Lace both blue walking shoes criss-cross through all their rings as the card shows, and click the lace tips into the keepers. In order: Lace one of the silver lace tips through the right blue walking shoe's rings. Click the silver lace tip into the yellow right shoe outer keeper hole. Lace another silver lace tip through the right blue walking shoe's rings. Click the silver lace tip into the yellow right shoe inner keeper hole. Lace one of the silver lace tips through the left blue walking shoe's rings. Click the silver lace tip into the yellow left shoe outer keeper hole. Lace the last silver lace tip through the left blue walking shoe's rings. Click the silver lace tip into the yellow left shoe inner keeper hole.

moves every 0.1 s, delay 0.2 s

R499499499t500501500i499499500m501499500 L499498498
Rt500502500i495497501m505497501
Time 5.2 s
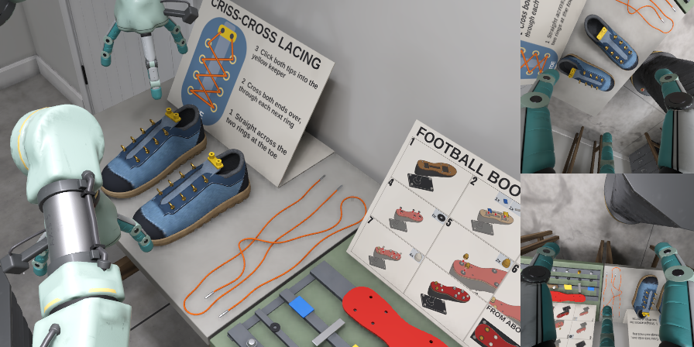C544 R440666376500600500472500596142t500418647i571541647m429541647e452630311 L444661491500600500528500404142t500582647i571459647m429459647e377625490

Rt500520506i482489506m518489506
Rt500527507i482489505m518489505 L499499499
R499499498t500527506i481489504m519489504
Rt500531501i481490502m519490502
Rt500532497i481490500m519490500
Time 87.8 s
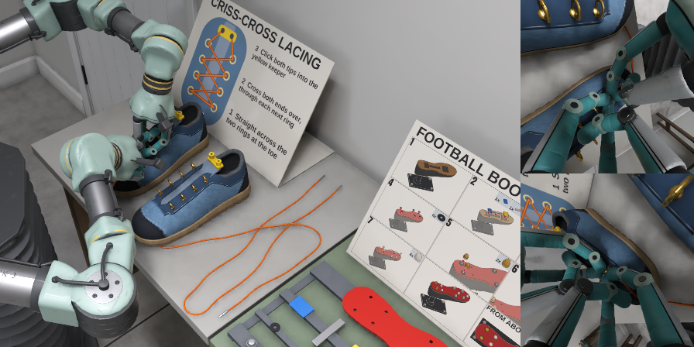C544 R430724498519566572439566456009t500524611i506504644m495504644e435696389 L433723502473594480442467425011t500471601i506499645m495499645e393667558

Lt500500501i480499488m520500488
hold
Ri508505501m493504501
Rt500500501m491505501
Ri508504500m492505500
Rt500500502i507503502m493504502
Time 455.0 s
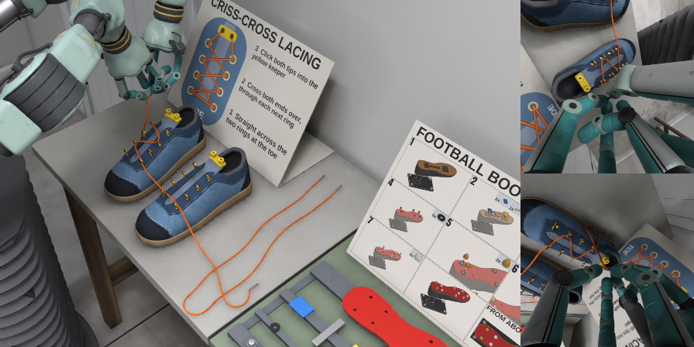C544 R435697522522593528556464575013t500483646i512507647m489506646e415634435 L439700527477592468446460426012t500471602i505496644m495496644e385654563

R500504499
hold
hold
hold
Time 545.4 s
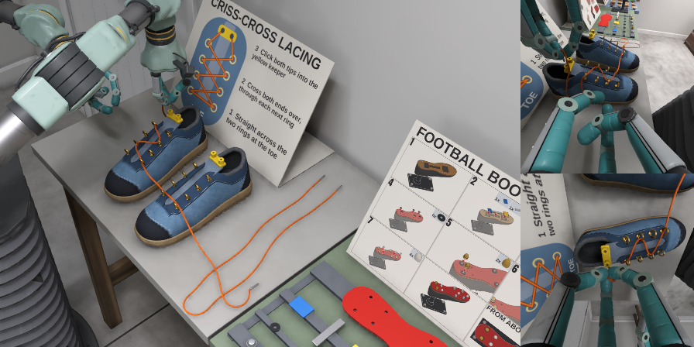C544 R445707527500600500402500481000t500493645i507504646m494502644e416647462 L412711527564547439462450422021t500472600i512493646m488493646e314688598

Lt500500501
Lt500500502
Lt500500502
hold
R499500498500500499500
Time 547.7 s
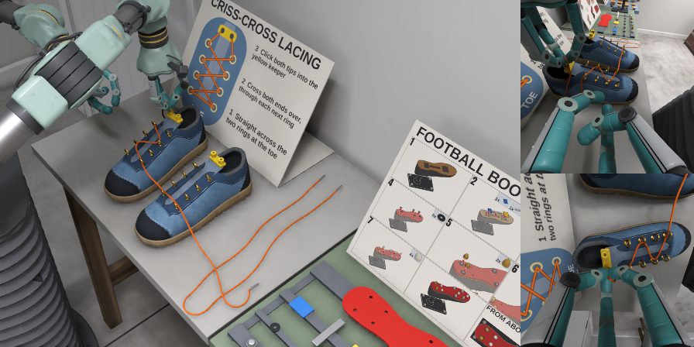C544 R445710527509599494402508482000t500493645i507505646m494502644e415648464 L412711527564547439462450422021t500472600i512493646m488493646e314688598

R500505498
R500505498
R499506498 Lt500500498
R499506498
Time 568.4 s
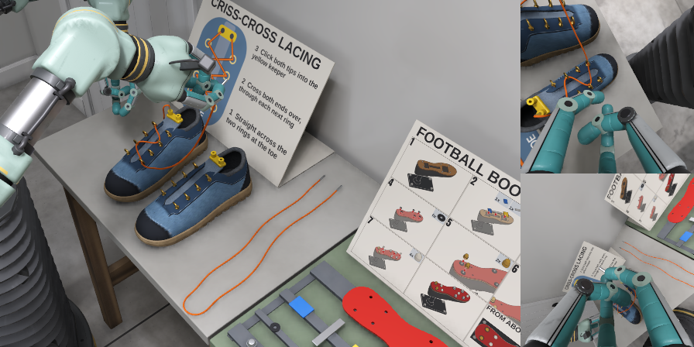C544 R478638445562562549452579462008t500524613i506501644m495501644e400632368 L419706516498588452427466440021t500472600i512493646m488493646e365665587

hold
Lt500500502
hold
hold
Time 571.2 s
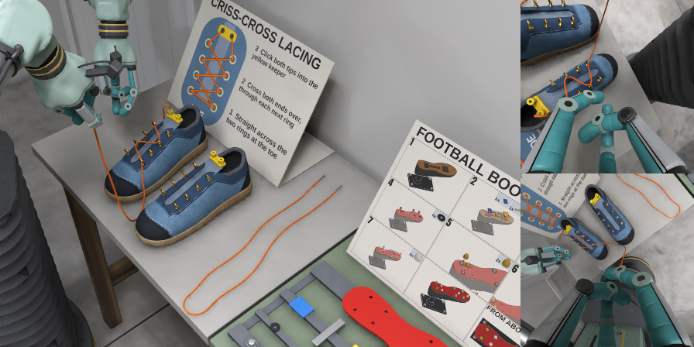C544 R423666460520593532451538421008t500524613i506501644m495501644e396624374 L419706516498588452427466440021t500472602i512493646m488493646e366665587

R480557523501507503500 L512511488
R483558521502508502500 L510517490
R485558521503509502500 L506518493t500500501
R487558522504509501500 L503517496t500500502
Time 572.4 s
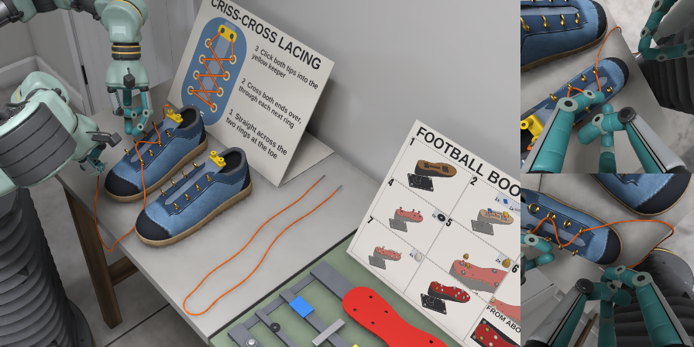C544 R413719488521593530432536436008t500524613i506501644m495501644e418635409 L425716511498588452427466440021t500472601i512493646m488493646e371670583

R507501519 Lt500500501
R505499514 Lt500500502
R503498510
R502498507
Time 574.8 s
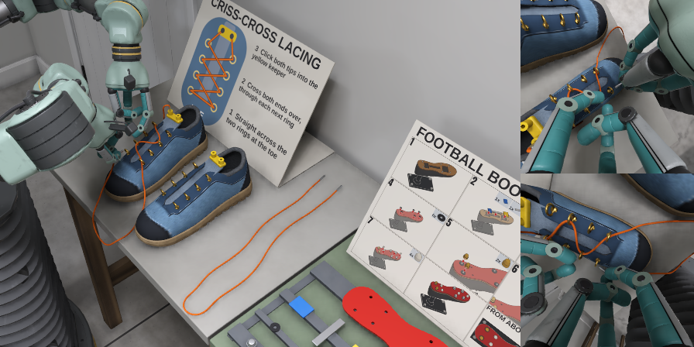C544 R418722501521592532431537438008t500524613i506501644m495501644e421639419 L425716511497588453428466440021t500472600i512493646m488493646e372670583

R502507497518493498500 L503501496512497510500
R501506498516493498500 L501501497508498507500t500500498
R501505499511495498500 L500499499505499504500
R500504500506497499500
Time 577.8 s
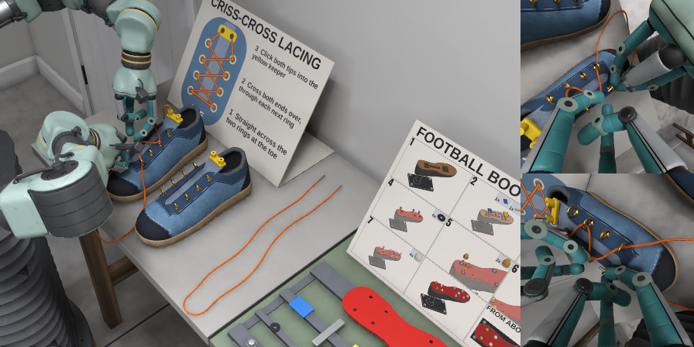C544 R421725503525573564445565447008t500524613i506502644m495502644e427656403 L426717510485594468435466432021t500472601i512493646m488493646e379664573

L494510492
L496509495t500500498
L498507497
L498506498
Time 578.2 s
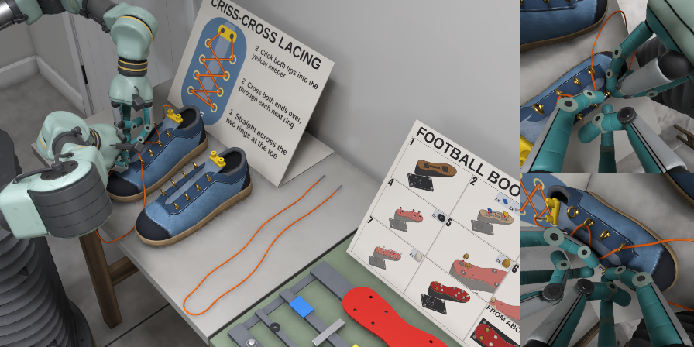C544 R421725503525573564446565447008t500524613i505502644m495502644e427656403 L424721508485593468435466432021t500472602i512493646m488493646e379666573

Rt500500499i494499498m505499498
Ri492499497m507499497
Rt500500501i489498496m510498496 Lt500500501
Ri487497494m513497494 Lt500500502
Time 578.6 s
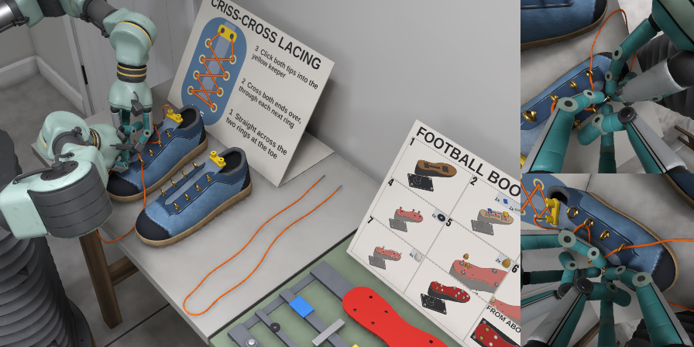C544 R421725503525573564445565447008t500524613i505502644m495502644e427656403 L424723507486593467434466432021t500472600i512493646m488493646e380667573

Ri485496491m516496492
Rt500500498m518496489
hold
L500499499t500500498
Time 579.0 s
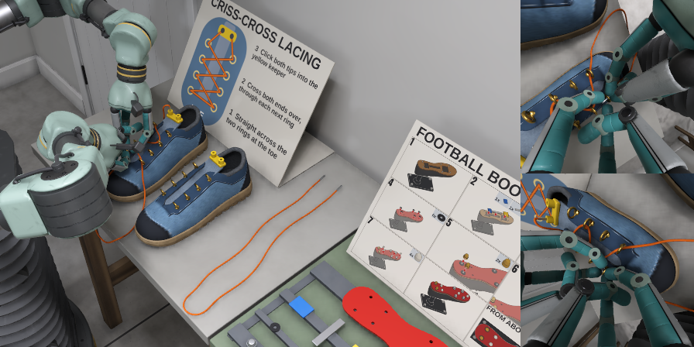C544 R422725503525573564446565447007t500524614i505502645m495502645e427656403 L424723507486593467434466432021t500472602i512494646m488493646e380668573

hold
hold
L500499500
hold
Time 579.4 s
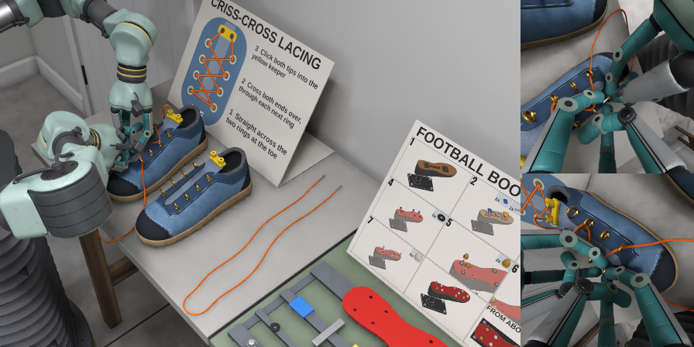C544 R421725503525573564446565447007t500524612i505502645m495502645e427656403 L424723507486593467434466432021t500472601i512494646m488493646e380668573

Lt500500501
Lt500500502
Li490505496m510505496
hold
Li492504497
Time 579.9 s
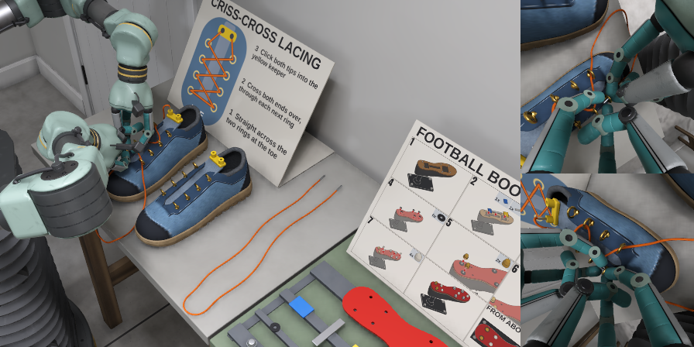C544 R421725503525573564446565447007t500524612i505502645m495502645e427656403 L424723507486593467434466432021t500472602i512494646m488493646e380668573

R499498500 Lt500500498i493503497m509505496
Rt500500499i495499495m505499495 Li491504496m511506495
Ri495500495m506500495 Li488505494m512506495
Rt500500501i494500495m507500495 Li485505492m513507493
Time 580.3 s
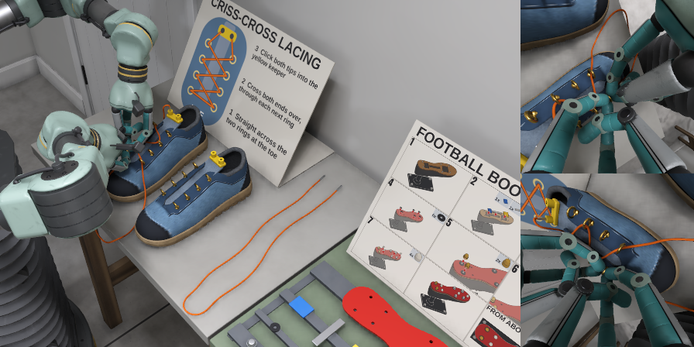C544 R422725503525573564445565447007t500524612i505502645m495502645e427656403 L424723507486593467434466432011t500472602i506498644m494497644e380668573

Ri490498493m510498493 Li482504489m514507490
Ri487496492m512496492 Lt500500501i481502489m514505490
Rt500499502i486495492m514494491 Lt500500502i480499489m513503491
hold
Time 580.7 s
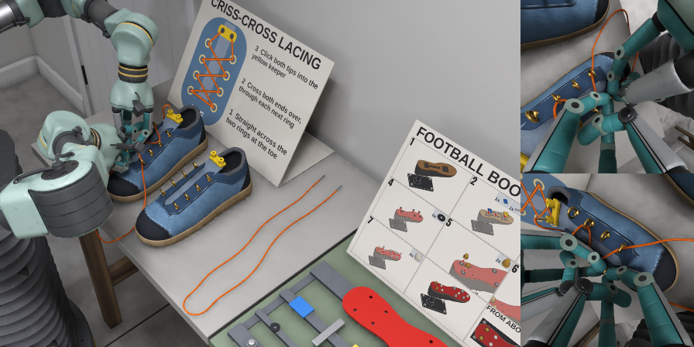C544 R422725503525573564445565447009t500524612i506503644m495503644e427656403 L424723507486593467434467432010t500472600i506500645m496499645e380667573

hold
hold
hold
Rt500500497i494499498m506499498
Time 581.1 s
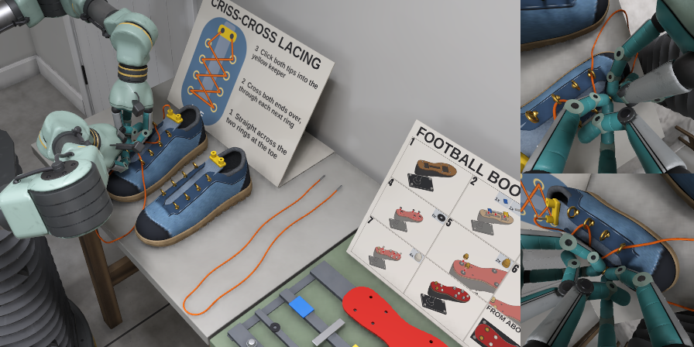C544 R421725503525573564445565447007t500524614i505502644m495502644e427656403 L424723507486593467434467432010t500472602i505498645m495498645e380667573

Rt500500498i508505502m492506502
Ri507505500m493505500
Ri508504500m492504500
Rt500500501i505503501m495502501 Li496501496m505502496
Rt500500502i501501502m499501502 Li495501495m508503494
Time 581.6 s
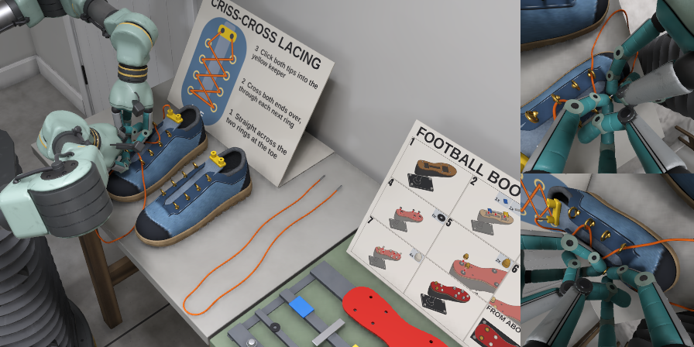C544 R422724503525573564446565447014t500524612i509505644m491505644e427656403 L424723507486593467434466432010t500472602i505498645m495498645e380667573

Rt500500501m501500502 Lm509503493
Rt500500498i498499502 Li491502493m512504491
Ri497499502 Li488503492m513505491
Rt500500498 Lt500500498i485504491m515506490
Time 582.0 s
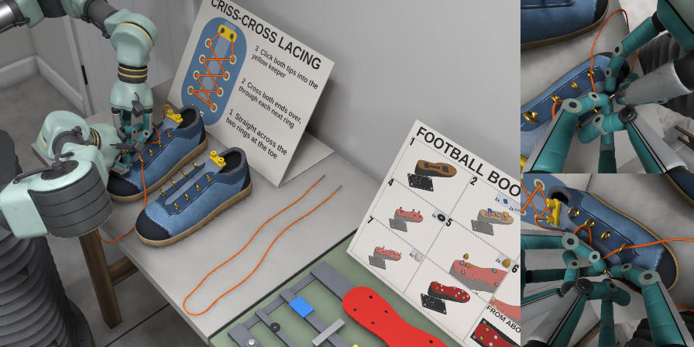C544 R422725503525573564446565447020t500524613i513507645m487507646e427656403 L424723507486593467434466432011t500472602i506498644m495498644e380668573

hold
Ri501501500
Rt500500501i503502500
Ri505502498
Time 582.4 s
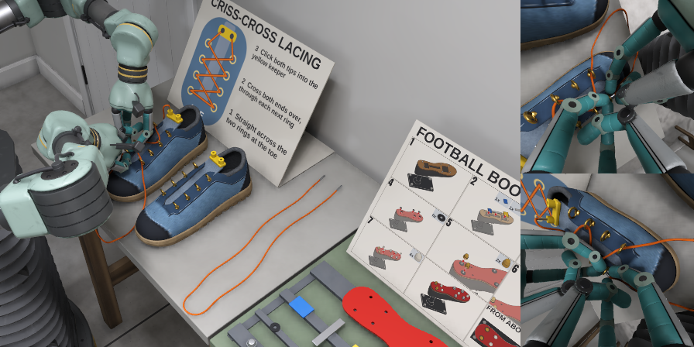C544 R422725503525573564446565447016t500524611i510506647m488507646e427656403 L424723507486593467434466432011t500472600i506498643m495498643e380668573

Rt500500502i507503499
Rt500500502i507503499
R496497498t500500503i506502501
R493495495t500500502i503501503
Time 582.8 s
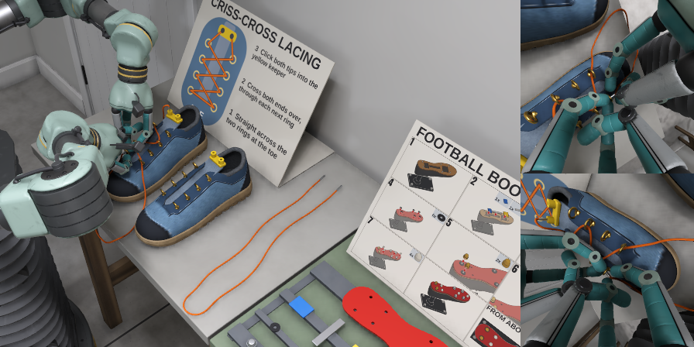C544 R422725503525573564446565447019t500524612i513507645m488507646e427656403 L424723507486593467434466432010t500472600i506498643m495498643e380668573

R489491491i496499502
R486488488i494498501
R485488488i495498500e495490492
R486490489
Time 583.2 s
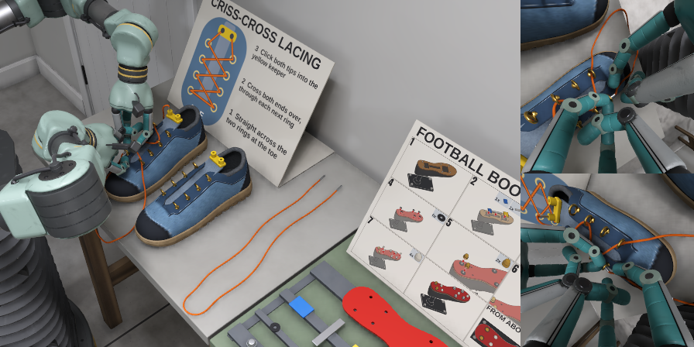C544 R420723501525573564445565447020t500524615i515508647m488507646e427655403 L424723507486593467434466432010t500472600i506499643m495498643e380668573

R490493493
hold
hold
hold
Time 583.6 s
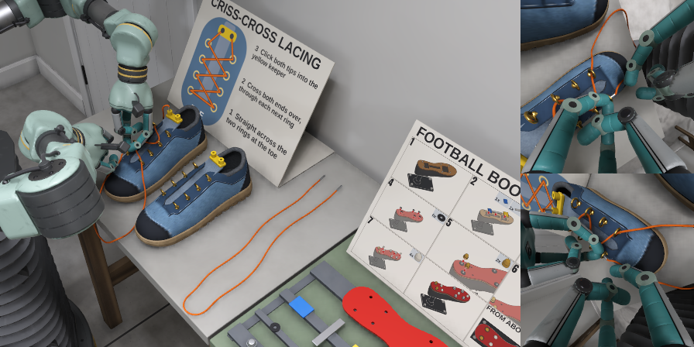C544 R416720498525573564446565447018t500524615i511506647m488507646e425652400 L424723507486593467434466432010t500472600i506499643m495498643e380668573

hold
hold
hold
hold
hold
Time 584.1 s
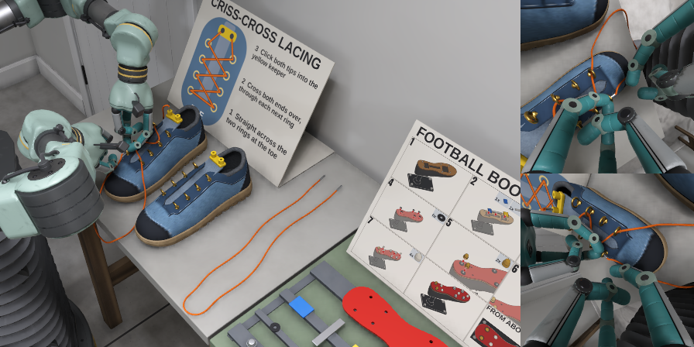C544 R415720498525573564446565447018t500524615i511506647m488507646e425652400 L424723507486593467434466432010t500472600i506499643m495499643e380668573

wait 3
L499498501503499497500
L500497501506498494500
L500496502510498490500
L499495501512497487500
L498494501514497484500
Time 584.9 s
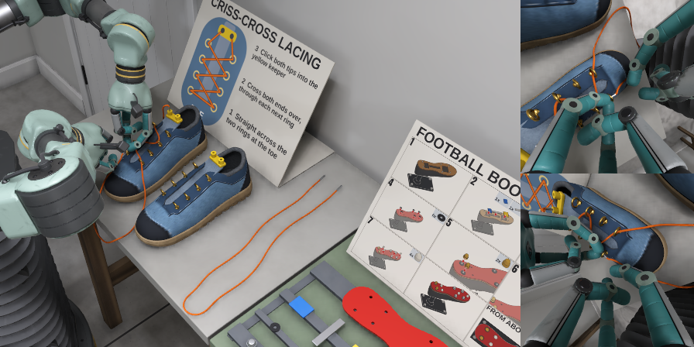C544 R415720498525573564446565447018t500524615i511506647m488507646e425652400 L424723507490595471434472430010t500472600i506500643m495500643e380667573

R499499500 L498494500515497483500
L498494499516497482500
L497494499516497483500
L498493500514497485500
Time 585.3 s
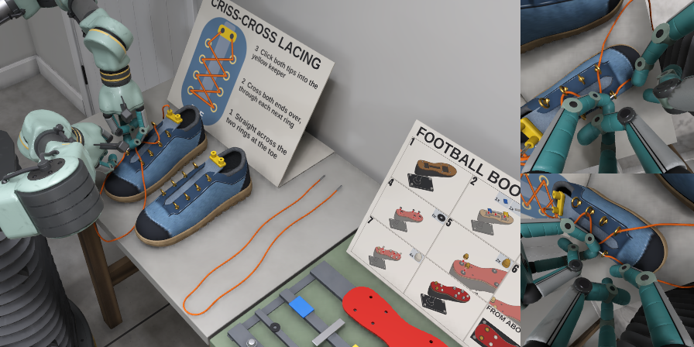C544 R415720498525573564446565447018t500524615i511506647m488507646e425652400 L425722508508599486434495425010t500472600i506500643m495500643e378661573

L499492501512498488500
L501492503509498491500t500500501i495498500m503498500
L502492504507499493500i492497499m505497499
R500497501499501500500 L503491505t500500502i489496498m507497498
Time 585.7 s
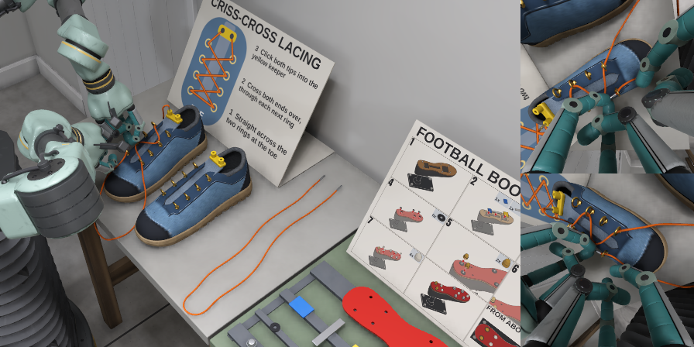C544 R415720498525573564446565447018t500524615i511506647m488507646e425652400 L425720509524597502437518424010t500472600i506500643m495500643e378654569

R502494502497502499500 L503489505i487498495m510498496
R504489504495503498500 L500487503i486501493m513501493
R507486505492504497500 L498487501499501501500t500500498i486503491m516504490
R508483506491505497500 L498489500494501504500
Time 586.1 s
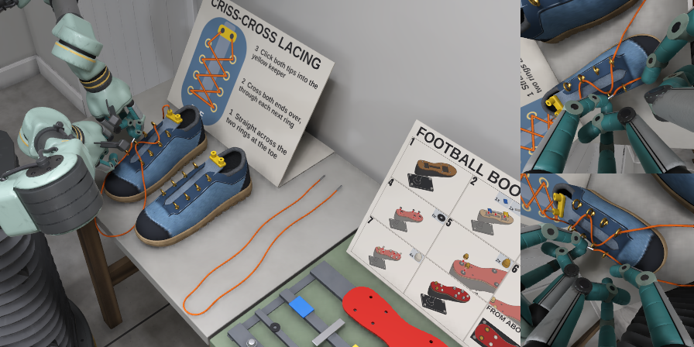C544 R416720498525574563445564447018t500524615i511506647m488507646e425651401 L426718510529595507438524425012t500472602i504496645m494496645e378650568

R510483506490506497500 L500493500488502507500
R510483506490506497500 L501497500483502510500
R509484506490505497500e485472522 L503500500480503511500
R507486505492504498500 L503500499480503512500
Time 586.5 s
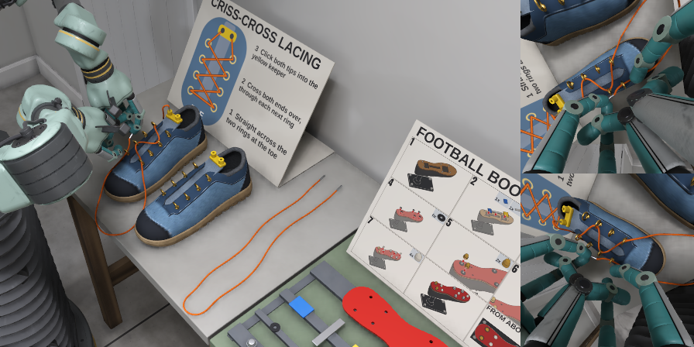C544 R419714500531579553444560443018t500524615i511506647m488507646e422642407 L426715510524597499436515424011t500472600i504497645m494496645e376650570

R504490503495503499500 L503501499479503512500
R502494501497502499500 L503501499479503512500
L503502499480503512500
L503501499482503511500
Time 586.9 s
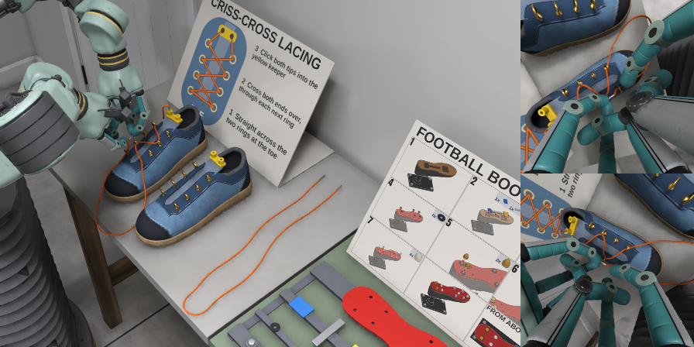C544 R422711501535582545443557441018t500524615i511506647m488507646e417634413 L427715509512597479434492426011t500472600i504497645m494496645e375658576

L502501499486502509500
L501500499491501506500
hold
L499499499498500501500
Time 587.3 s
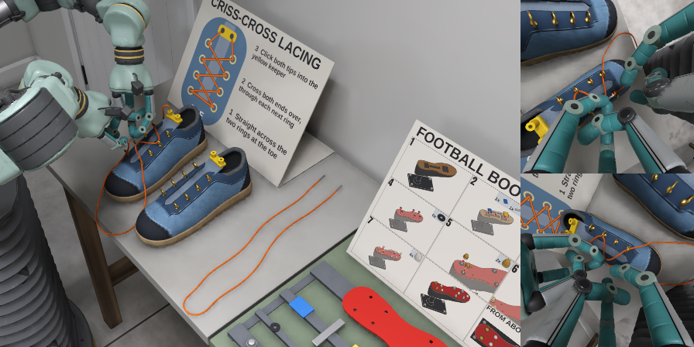C544 R422711501536583543442556441018t500524615i511506647m488507646e417633414 L428716509497591458434467433011t500472600i504497645m494496645e375667578

hold
hold
R501501501501499501500
R503504503502498501500
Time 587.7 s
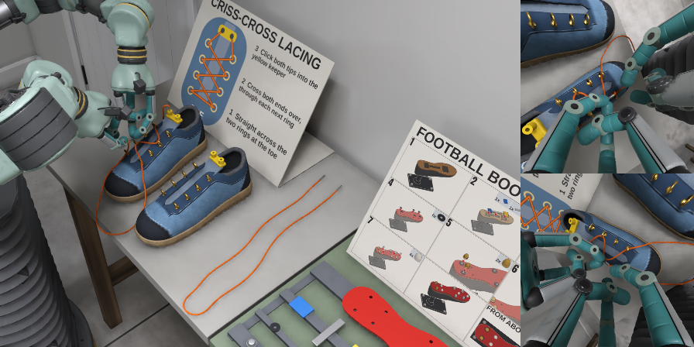C544 R422710501536583543442556441018t500524615i511506647m488507646e417633414 L428716509496589455435463434011t500472600i504497645m494496645e375668579

R506507505502497502500
R508510507503496502500
R507511507
R505510505502498501500
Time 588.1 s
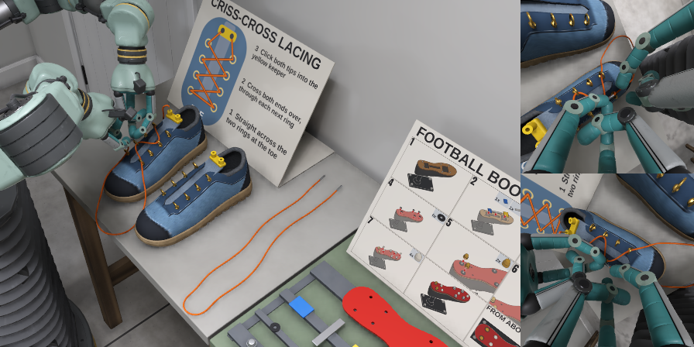C544 R424712503534582545443556440018t500524615i511506647m488507646e418635413 L428716509496589455435464434011t500472600i504497645m494496645e375669579

R502507503
R500504501
R500502500
hold
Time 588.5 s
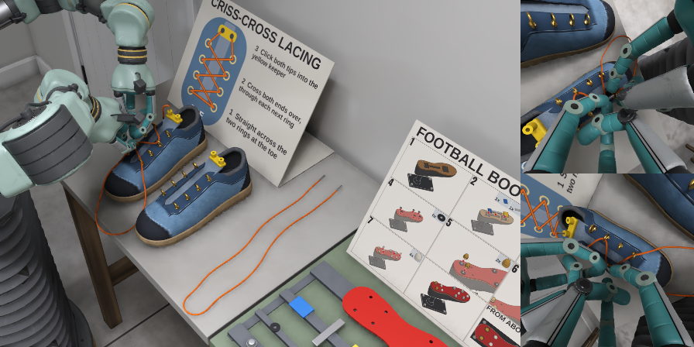C544 R425715505532582548444557440018t500524615i511506647m488507646e421639413 L428716509496589455435464434011t500472600i504497645m494496645e375669579

hold
hold
hold
hold
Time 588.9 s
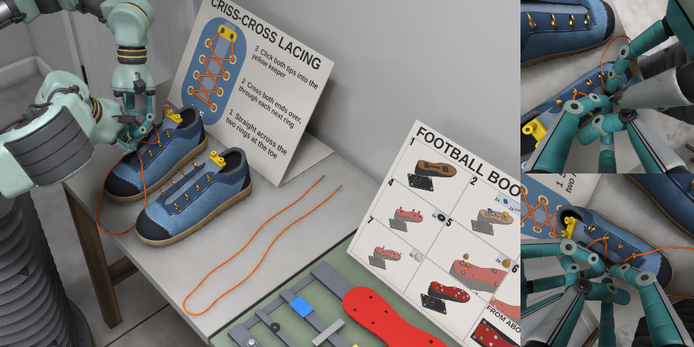C544 R426716505531582548444557440018t500524615i511506647m488507646e421640413 L428716509496589455435464434011t500472600i504497645m494496645e375668579

Ri491495496m510495497
hold
hold
Ri494497497m506496497
Ri491496495m509495495
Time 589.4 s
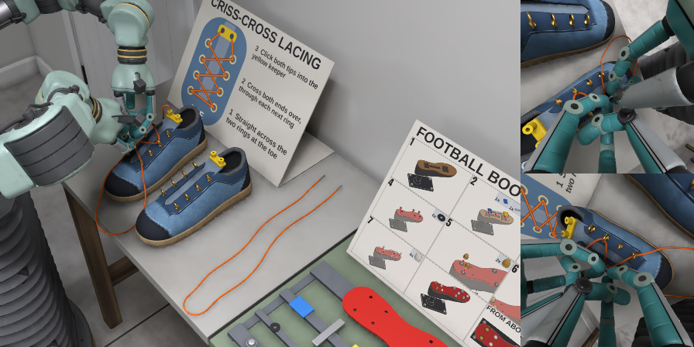C544 R426716505531582548444557440009t500524615i506503645m494504645e421640413 L428716509496589455435464434011t500472600i504497645m494496645e375668579

Rt500500499i488496493m511495493
Rt500500498i486496490m513495490
Rt500500499i483496489m515495490
Ri482497489m517496489
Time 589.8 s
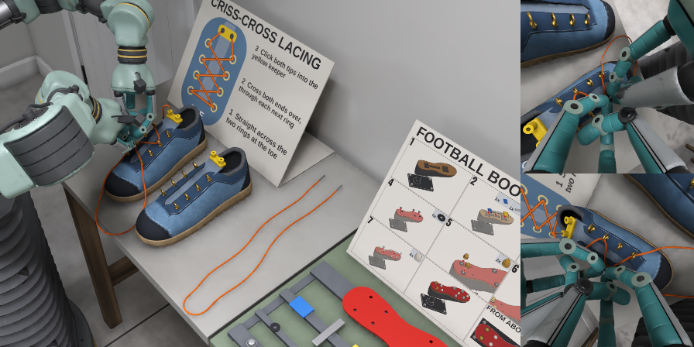C544 R426716505531582548444557440008t500524615i506501645m495501645e421640413 L428716509496589455435464434011t500472600i504496645m494496645e375668579

hold
hold
hold
hold
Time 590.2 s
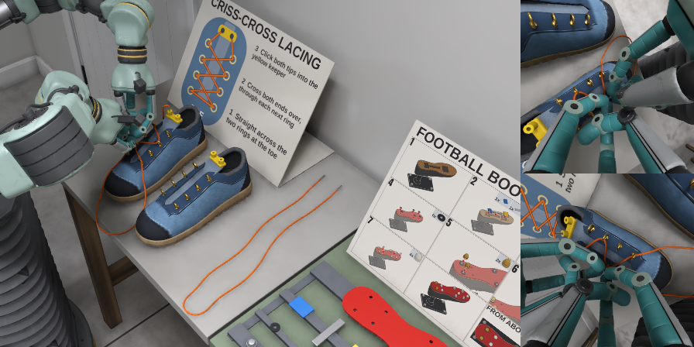C544 R426716505531582548444557440007t500524614i505501644m494501644e421640413 L428716509496589455435464433011t500472600i504496645m494496645e375668579

Li509495502m492496500
Li508495500
Lt500500501i508496500m492496500
L499499499i509495501
Lt500500502i503499502m500500501
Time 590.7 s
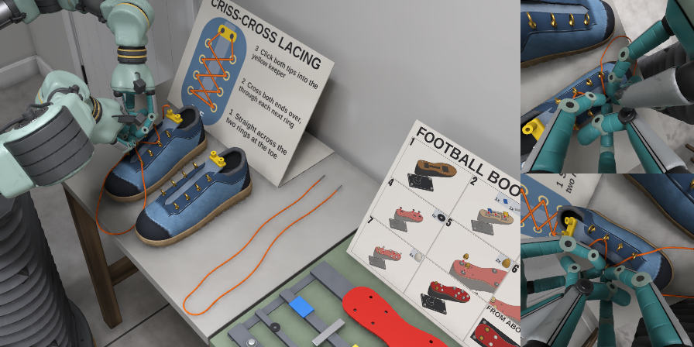C544 R426716505532582548444557440007t500524613i505501644m494501644e421640413 L428716509496589455435464434019t500472600i510493645m489493644e375668579

Li500501502
Li497503501m502501502
Lt500501498m501501501
hold
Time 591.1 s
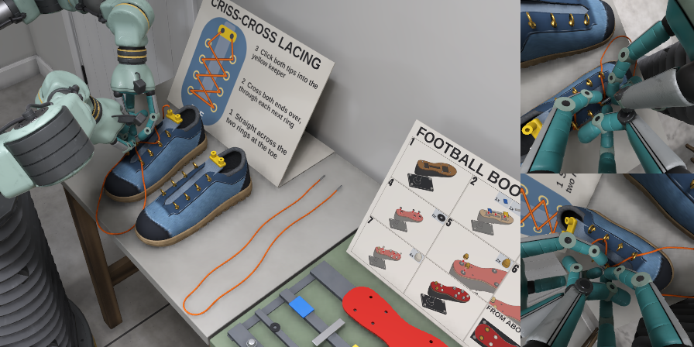C544 R426716505532582548444557440007t500524614i505501644m494501644e421640413 L428716509496589455435464434024t500472602i514491647m488493646e375669579

hold
R501499496501502503500 L501495501
R503500493502504507500 L504492502
R507501487503507512500 L512491501502500501500t500499501
R509502483503509516500 L520493497504501502500
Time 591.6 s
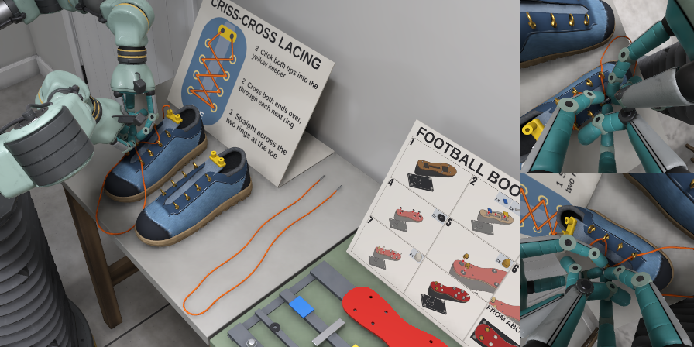C544 R426716505531582548444557440007t500524613i505501644m494501644e421640413 L428716509496589455435464434021t500473600i512493647m488493646e375668579

R511504482503509516500 L526496492506501503500t500499502
R512505483503508514500 L528498489506501504500
R510505488502506509500 L522499491505500503500
R507505492501503505500 L514500494503500502500
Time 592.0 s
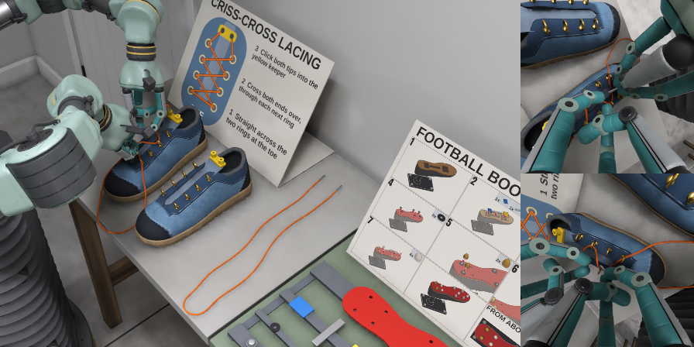C544 R428717500523585548430548448007t500524613i505501644m494501644e423645405 L433714508494591458435464433021t500472602i512493647m488493646e379665573

Lt500501498
L501499500501500500500
hold
hold
